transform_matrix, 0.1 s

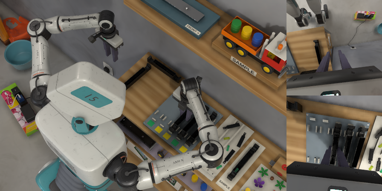R 484 -147 30, 0 1 -100, 3 -100 -1, 23. L 439 276 131, 0 0 -100, -2 100 0, 36. Base. Camera -254 -656 1734, 35 37 -86, 70 -71 -2
right matrix: 1.000 0.031 0.001 0.484 0.031 -1.000 0.005 -0.147 0.001 -0.005 -1.000 0.030; gripper: 0.023
left matrix: -1.000 -0.018 -0.001 0.439 -0.018 1.000 0.000 0.276 0.001 0.000 -1.000 0.131; gripper: 0.036
base: 0.000 0.000 0.000

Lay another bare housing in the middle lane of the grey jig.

right matrix: 1.000 0.031 0.002 0.485 0.031 -1.000 0.006 -0.148 0.002 -0.006 -1.000 0.030; gripper: 0.034
left matrix: -1.000 -0.018 -0.001 0.442 -0.018 1.000 0.000 0.266 0.001 0.000 -1.000 0.126; gripper: 0.033
